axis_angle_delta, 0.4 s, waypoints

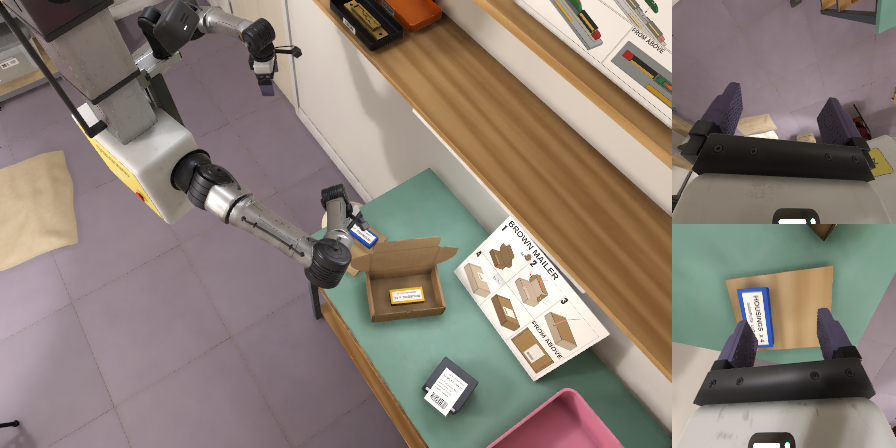R 332 -490 113, 2 -41 -91, -99 -12 3, 74. L 445 -32 416, 1 -6 -100, -77 -63 3, 94. Base. Camera -250 -980 1594, 34 33 -88, 67 -74 -2

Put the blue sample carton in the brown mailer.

right position: 5.2 0.3 -2.2; rotation: -0.12 -0.30 -0.95 6.1
left position: 0.0 0.0 0.0
base: 0.0 0.0 0.0
